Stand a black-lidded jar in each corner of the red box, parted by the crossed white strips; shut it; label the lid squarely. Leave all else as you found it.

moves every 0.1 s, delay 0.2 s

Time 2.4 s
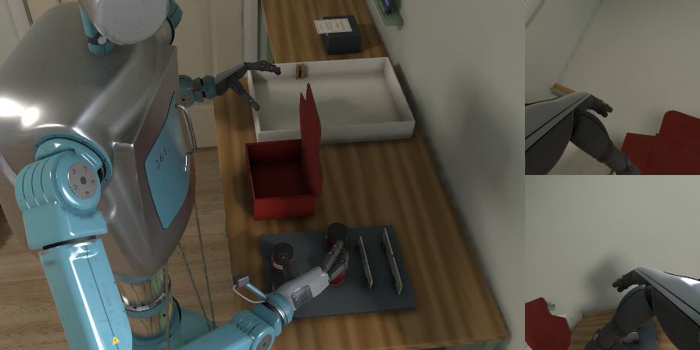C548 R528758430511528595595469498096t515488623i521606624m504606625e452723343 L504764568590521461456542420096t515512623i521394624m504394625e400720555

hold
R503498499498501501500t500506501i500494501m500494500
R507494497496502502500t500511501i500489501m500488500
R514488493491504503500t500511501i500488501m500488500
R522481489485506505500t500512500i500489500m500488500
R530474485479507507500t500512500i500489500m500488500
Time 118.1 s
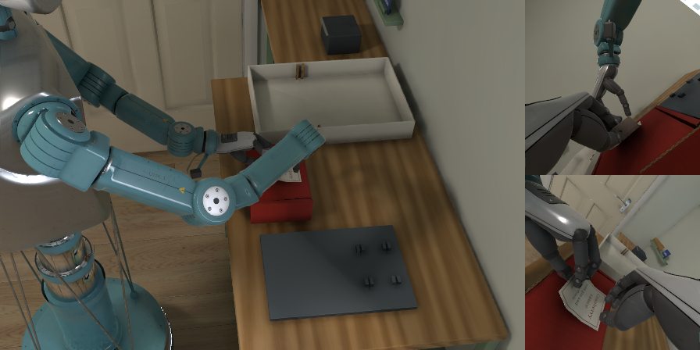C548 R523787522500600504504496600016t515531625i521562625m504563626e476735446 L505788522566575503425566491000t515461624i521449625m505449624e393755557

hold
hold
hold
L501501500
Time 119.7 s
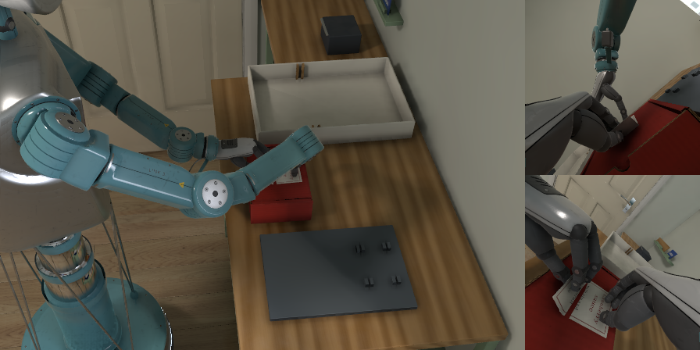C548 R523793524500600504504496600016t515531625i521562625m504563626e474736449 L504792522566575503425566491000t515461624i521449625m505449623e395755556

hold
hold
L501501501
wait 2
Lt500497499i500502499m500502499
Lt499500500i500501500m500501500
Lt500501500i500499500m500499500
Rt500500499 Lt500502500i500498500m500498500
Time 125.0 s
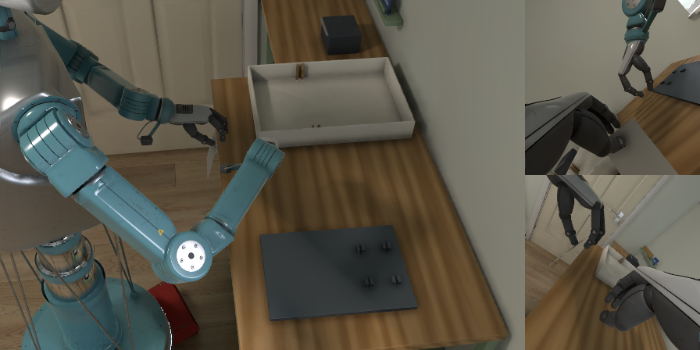C548 R504776502504598518514481597016t515532624i521562625m504563625e464740406 L473775530550586505414550490016t515470624i521439625m504439625e378754579

R500490483503502500500
R501496493501501500500
hold
Lt500499500
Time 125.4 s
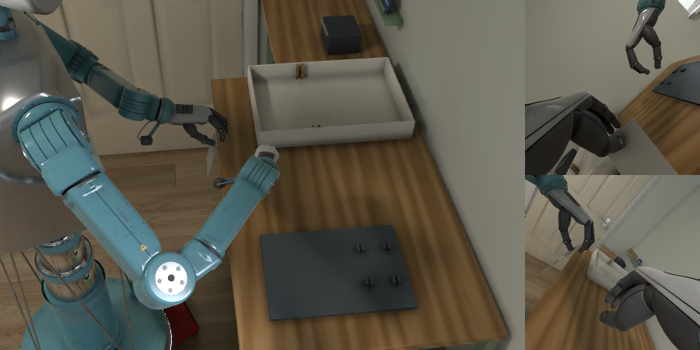C548 R505769491506597525519474595016t515532624i521562625m504563625e460735397 L473775530550586505414550490016t515470624i521439625m504439625e378754579

hold
hold
Lt499500500
hold
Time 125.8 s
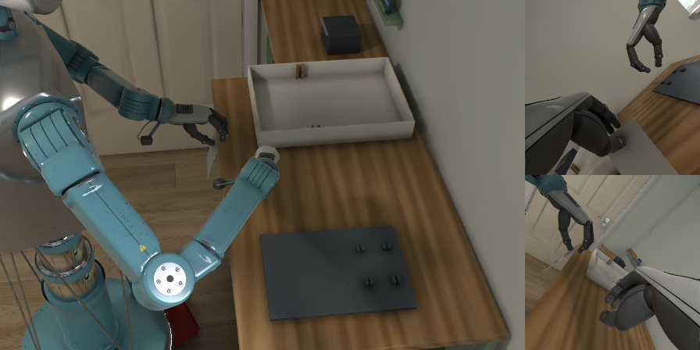C548 R505769491505597525520474595016t515532624i521562625m504563625e461735397 L473775530550586505414550490015t516469624i521439625m504439625e378754579

L500499500
hold
hold
Lt500501500
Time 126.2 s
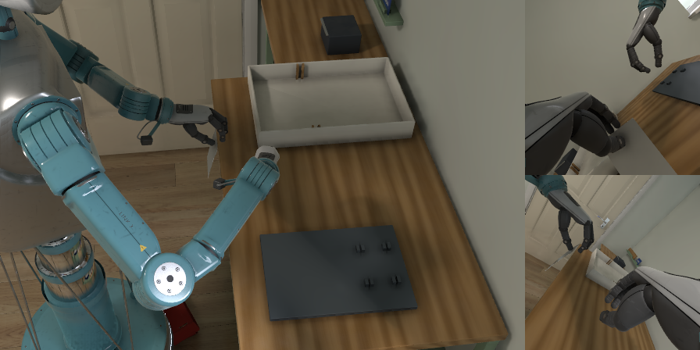C548 R505769491505597525520474595016t515532624i521562625m504563625e461735397 L473775530550586505414550490015t515469624i521439625m504439625e378754579

hold
hold
L502502504500500498500
L505503509500499494500
L509506517499499488500
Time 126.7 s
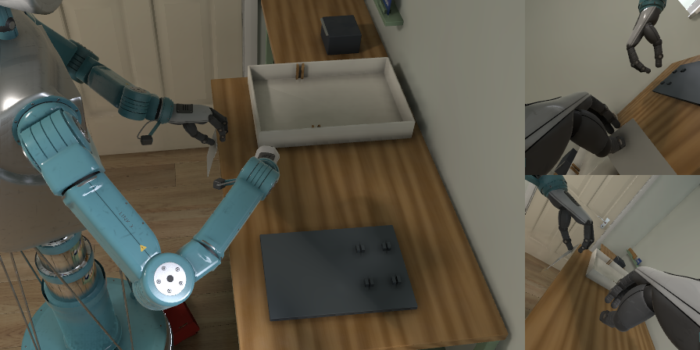C548 R505769491505597525520474595016t515532624i521562625m504563625e461735397 L473775530550586505414551490016t515470624i521439625m504439625e378754579

L513508523499498483500t501500500
L515510528499498480500e481507499
L516511529499498478500e484508494
L516512529500498478500e490508490
